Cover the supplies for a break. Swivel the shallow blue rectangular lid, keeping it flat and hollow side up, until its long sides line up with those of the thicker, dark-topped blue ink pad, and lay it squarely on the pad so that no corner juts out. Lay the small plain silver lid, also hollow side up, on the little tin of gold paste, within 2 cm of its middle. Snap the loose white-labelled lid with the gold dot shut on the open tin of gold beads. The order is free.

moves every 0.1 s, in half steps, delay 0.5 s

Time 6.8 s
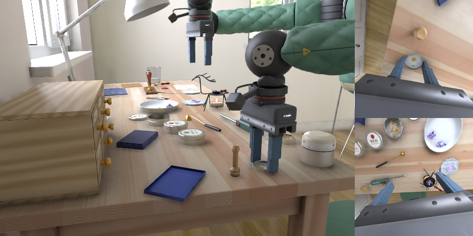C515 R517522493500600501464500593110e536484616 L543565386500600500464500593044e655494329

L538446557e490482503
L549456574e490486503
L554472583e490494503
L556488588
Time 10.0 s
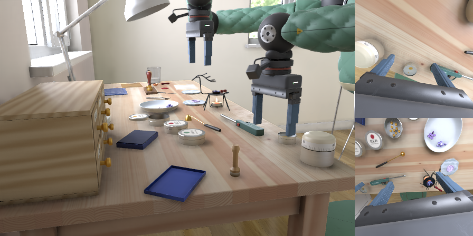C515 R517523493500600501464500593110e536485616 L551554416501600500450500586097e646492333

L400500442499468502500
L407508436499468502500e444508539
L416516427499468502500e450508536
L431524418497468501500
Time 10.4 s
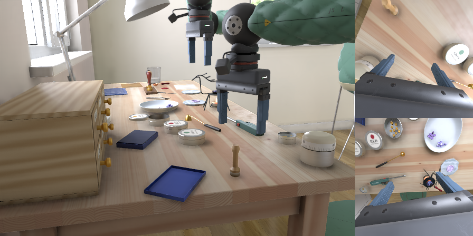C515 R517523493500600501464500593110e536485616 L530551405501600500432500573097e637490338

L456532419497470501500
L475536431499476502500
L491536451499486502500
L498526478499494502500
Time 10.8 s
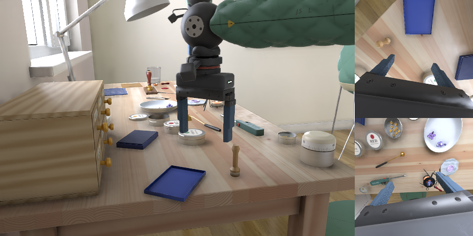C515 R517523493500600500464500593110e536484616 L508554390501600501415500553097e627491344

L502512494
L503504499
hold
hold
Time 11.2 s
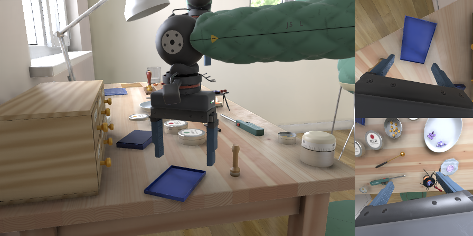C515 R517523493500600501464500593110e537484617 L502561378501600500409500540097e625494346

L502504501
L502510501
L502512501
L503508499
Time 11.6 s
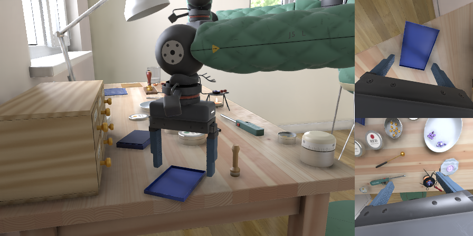C515 R517523493500600500464500593110e536484617 L502563377500600500408500540097e625495346

hold
hold
L502496501500500500472
hold
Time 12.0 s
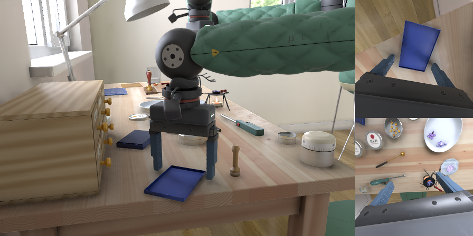C515 R517523493500600500464500593110e536484617 L502565377500600500408500540097e625496346

hold
L502496501
hold
hold
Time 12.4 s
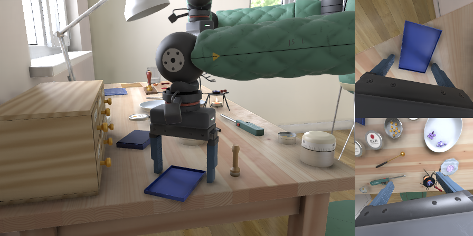C515 R517523493500600500464500593110e536484617 L503565377500600500408500540097e626497346

L502496501499500502494
hold
L502496501500500500500
hold
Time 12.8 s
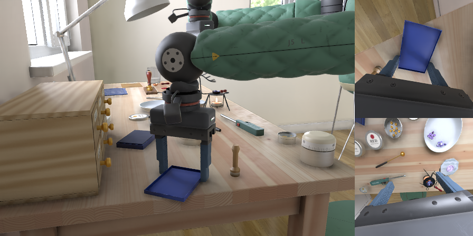C515 R517523493500600500464500593110e536484617 L503565377500600500408500540073e625497347

hold
L501484503
L499468508e480486512
L489450528500498500500
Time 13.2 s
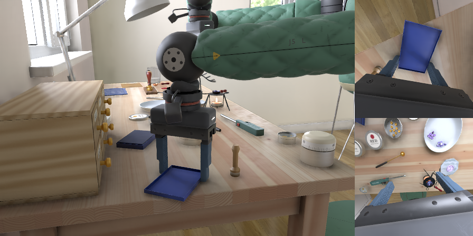C515 R517523493500600500464500593110e536484617 L503565377500600500408500540073e626497346

L478444552500496500500
L466450577500496500500
L460458594500494500500
R502498501 L457472601500494500500e427500566
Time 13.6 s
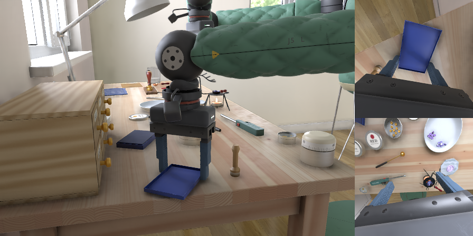C515 R517523493500600501464500593110e536485617 L502563378500600500408500540073e625495346

L455482601500494500500e428498571
L454494602499494502500e428502575
L454500602499492502500
L457508601500492500500
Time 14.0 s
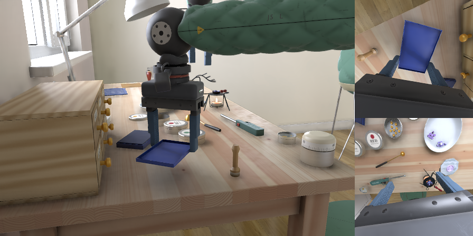C515 R517523493500600500464500593110e536485617 L496553392500600500407500537073e617492353

L458514598500494500500
L463520586499496502500e443516581
L468518571499496502500
L480514548502496501500
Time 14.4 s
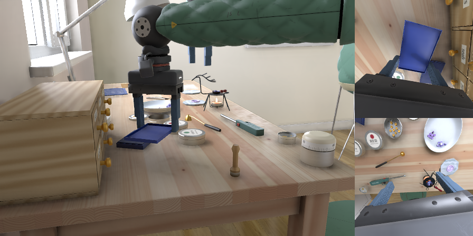C515 R517523493500600500464500593110e536484617 L486552413500600500405500532073e604490366

L490508532
R503496497 L498502512
L500498506499500502500
hold
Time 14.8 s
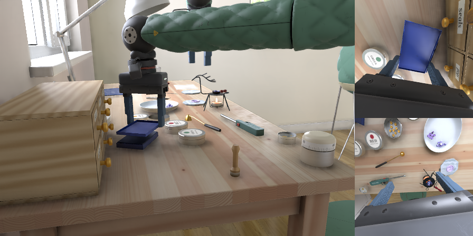C515 R517523493500600500464500593110e536484617 L478556431500600499404501529073e594492379

hold
hold
hold
R503496499
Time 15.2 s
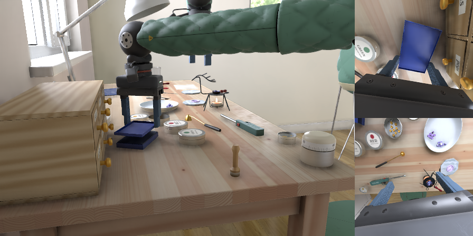C515 R517523493500600500464500593110e536484616 L476557435500600500404500528073e592494383

hold
hold
hold
L504504500
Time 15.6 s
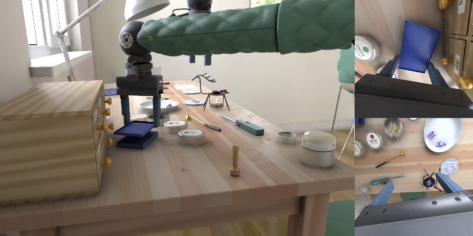C515 R517523493500600500464500593110e536484616 L476557436500600500404500528073e592494383

L504510500
L503516499501498498500
L503516499
L503514499
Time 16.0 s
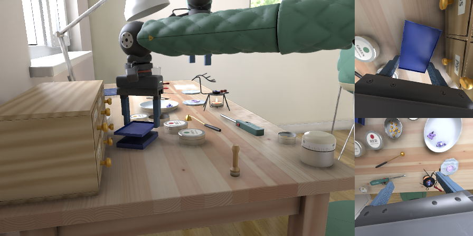C515 R517523493500600500464500593110e536484616 L476557435500600500404500527073e592494383

L503506499
L503500499
hold
hold
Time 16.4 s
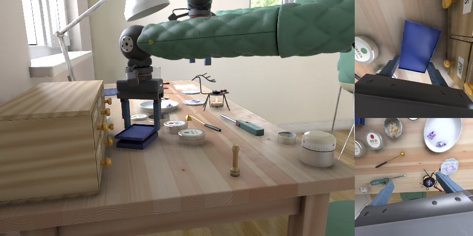C515 R517523493500600500464500593110e536484616 L476561435501600500404501527073e592496384

L503498499500500500511
hold
hold
hold
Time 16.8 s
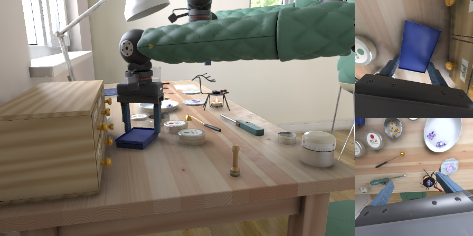C515 R517523493500600500464500593110e536484616 L476562435501600500404500527073e592496383

hold
hold
hold
hold
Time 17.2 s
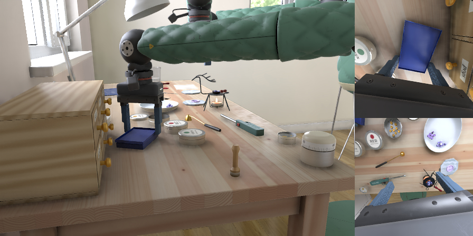C515 R517523493500600500464500593110e536484616 L476562435501600500404501527084e592497383

R491504501499500502494 L503482499
R477514504499498502488 L508466497
R456532509499498504500 L530448490e509478482
R442550512498500506485 L554440482e525474458
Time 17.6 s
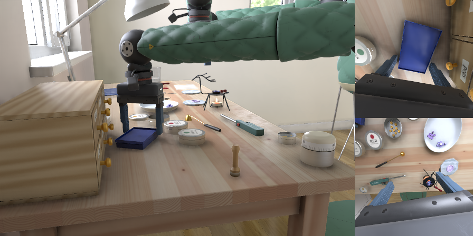C515 R517523493500600500464500593110e536484616 L476562435501600500404501527084e592497383

R438570511498502506500 L576440474
R440584507498506506500 L593446469
R434586498499508504500 L602452464
R429580490499512504500e491536467 L604454463
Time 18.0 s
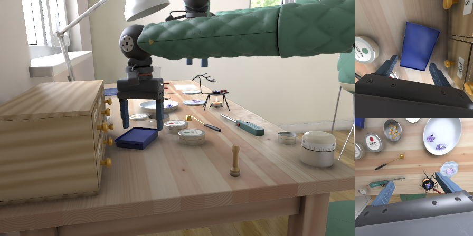C515 R512526494499600500463500593098e537486617 L478557435501600500404501527084e593494381

R420568480499512502500e485530449 L606458464
R412554473500512500500e480526435 L605458465
R407542469501512496500e477524420 L594462467
R410534468501512496500e477522414 L576468474
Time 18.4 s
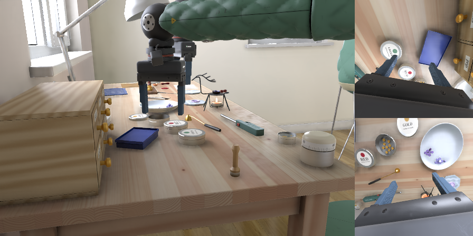C515 R499542496496600498466500594092e538493617 L495546429500600500404500527084e605489364

R421526472501510496500e480518417 L556476483
R436522476501510496500e484514425 L538484489
R461516485 L521492495
R484514492
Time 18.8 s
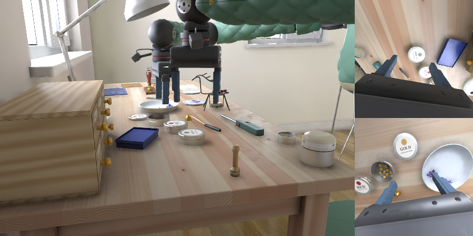C515 R478556490498600499475500597092e534498607 L517537421500600500404500527084e620486350

R496508499
hold
R502496501
hold
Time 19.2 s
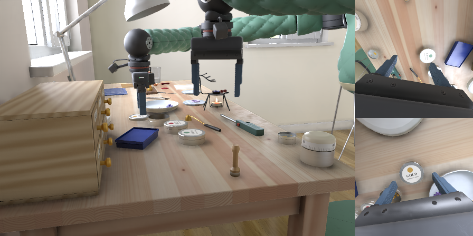C515 R467561486501600500481500598092e532499596 L523535419500600500404500527084e626485345

L503498499
hold
R502494501
hold
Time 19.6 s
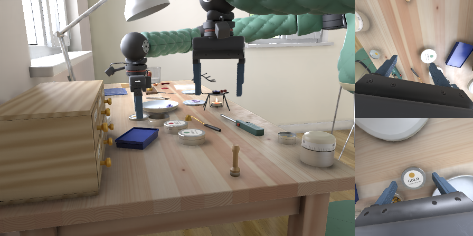C515 R467562486500600500480500598092e532500595 L524535419501600500404501527084e626485345

R502494501
hold
hold
hold
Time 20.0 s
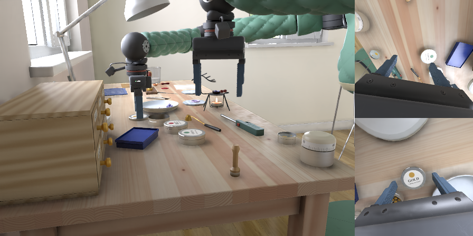C515 R467562486500600500481500598092e532500595 L524535419501600500404501527084e626485345

R503504497
R504510495
R503514497
R501510498
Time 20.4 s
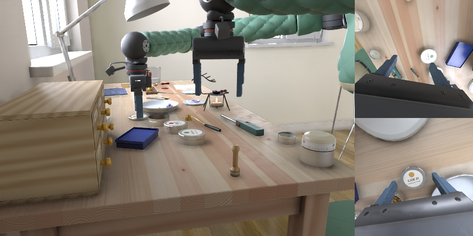C515 R467562486500600500481500598092e532500595 L524535419501600500404501527084e626485345

hold
hold
R504498501500500500466
hold
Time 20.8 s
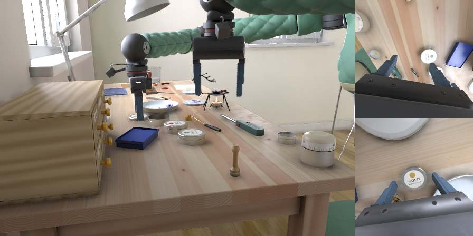C515 R467564486500600500481500598092e532501595 L524535419501600500404501527084e626485345

hold
hold
hold
hold
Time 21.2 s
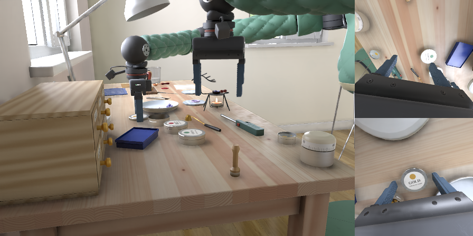C515 R467565486500600500481500598092e532502595 L524535419501600500404501527084e626485345

hold
hold
hold
hold
